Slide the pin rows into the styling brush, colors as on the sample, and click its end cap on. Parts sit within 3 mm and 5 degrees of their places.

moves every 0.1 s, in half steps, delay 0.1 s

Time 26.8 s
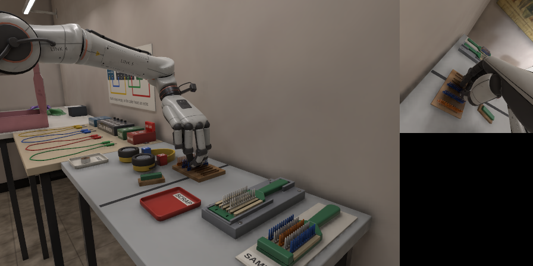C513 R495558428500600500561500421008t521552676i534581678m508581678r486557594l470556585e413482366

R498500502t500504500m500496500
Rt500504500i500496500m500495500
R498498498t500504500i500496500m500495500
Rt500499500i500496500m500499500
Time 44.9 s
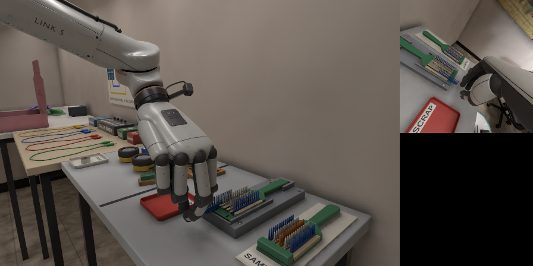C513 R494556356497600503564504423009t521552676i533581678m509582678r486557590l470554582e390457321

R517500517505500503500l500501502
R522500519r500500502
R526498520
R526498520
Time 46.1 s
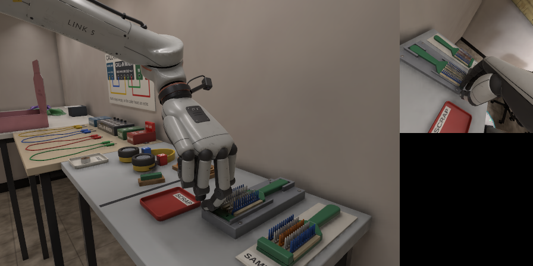C513 R503556365493599507563510423008t521552676i533581678m509582678r486557594l469555585e399459327

R495482495
R487466494i501502501
R483456517i500501500
R480456550
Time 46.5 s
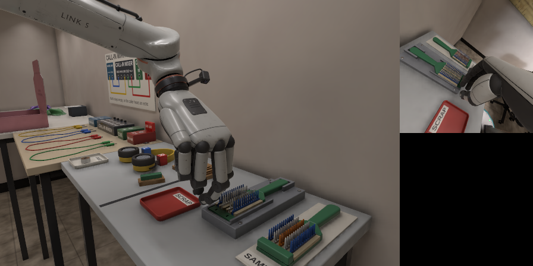C513 R501551364494599508563510423009t521552676i534582678m509582678r486557594l469555585e397458326

R480468581498500500500i500499500
R480484595498500498500
R480494603498500498500
R478498603496502499500
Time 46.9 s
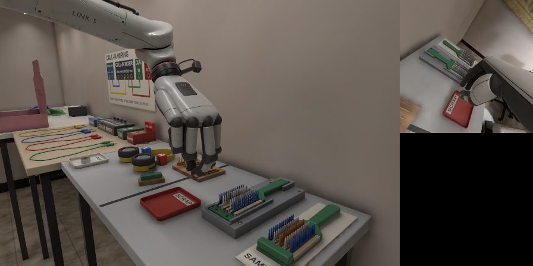C513 R497545382495600506563508423009t521552676i534582678m509582678r486557594l469555585e399460331

R478502605496502499500
R478502605498500498500
R478500603500500498500
R479500601497500496500
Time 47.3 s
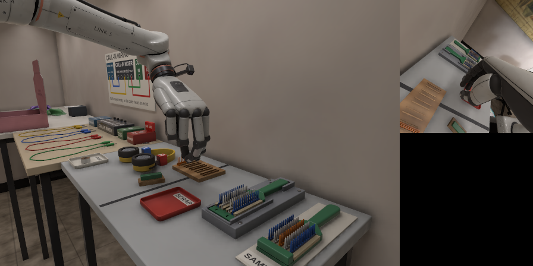C513 R493545405497600502562503422008t521552676i534581678m509582678r486557594l469555585e404466345

R480504603497500496500
R479510601497502496500
R482520593
R484528582
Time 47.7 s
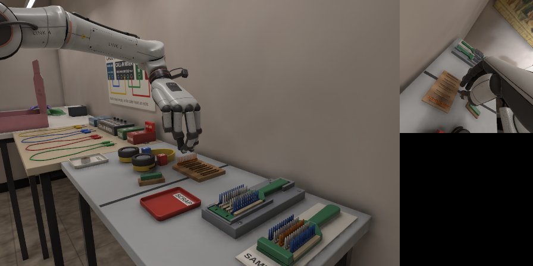C513 R488546428500600499561499421008t521552676i534581678m509582678r486557594l469555585e409476361

R490528559
R494522536
R498510514
hold
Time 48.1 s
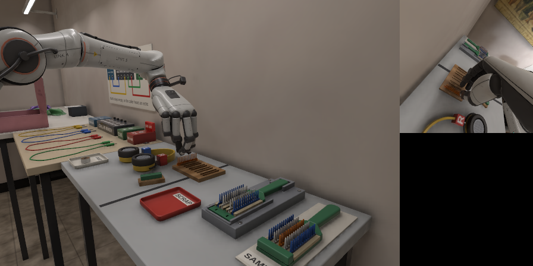C513 R486552439500600499561499421008t521552676i534581678m509582678r486557594l469555585e411487372

hold
hold
R500508498
R500518498
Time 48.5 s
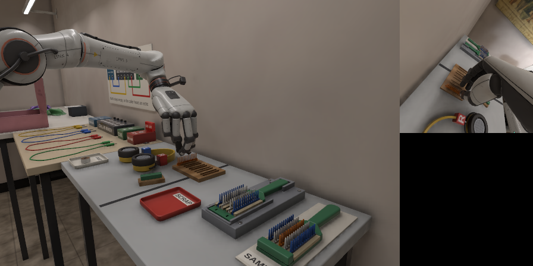C513 R486552440500600500561500421008t521552676i534581678m509582678r486557594l469555585e411487372

R500524498
R500524498
R500520498
R502516498
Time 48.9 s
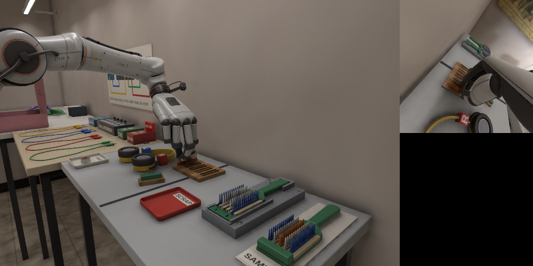C513 R486558440500600499561500421008t521552676i534581678m509582678r486557594l469555585e411487372

hold
R500502498
R500498498
Rt500504500i500494500m499495500
hold
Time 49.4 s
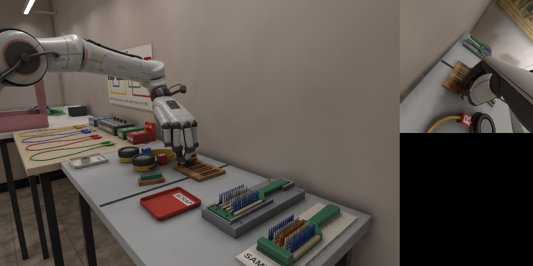C513 R486560440500600500561500421008t521552676i534581678m509582678r486557594l469555585e411487373

Ri499494500m500494500
Rt500504500i499496499m500495499
Rt501503499m500499499
Rt501510497i499495498m500497498r499501497l501501497
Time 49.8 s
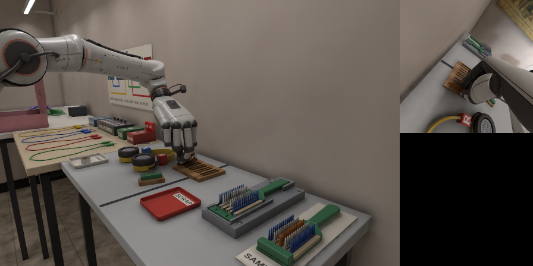C513 R486559440500600500561500421000t521554677i534575678m509576678r486557594l469555585e411487373

Rt502516494i498493497m499494496r500500496l501501496
Rt502516494i498492497m499493496r500500496
Rt502516495i498491497m499492497r500500496l501501496
R500488498r500500496
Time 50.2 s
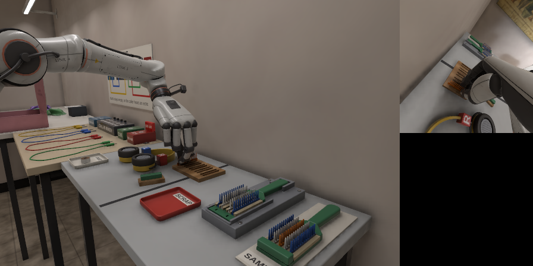C513 R486559440500600500561500421000t521557676i533575678m508576677r486557590l470556581e411487373

R500470498t502515495r500500496l501501497
R501452482t502516494r500501496l500501497
R505446450
R510450421r499501496l500501497
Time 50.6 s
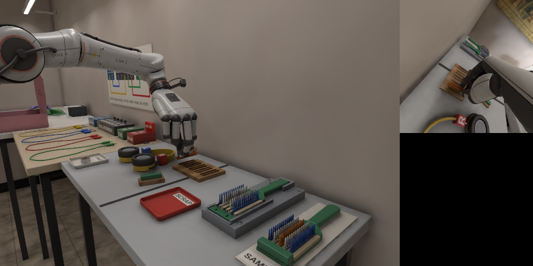C513 R486552437500600500561500421000t521557676i534575678m509575678r486558585l470558577e411486371

R514466406498498500500
R515484398r499501497l500501497
R516494394494500501500
R516496394494500501500r500502498l500501498
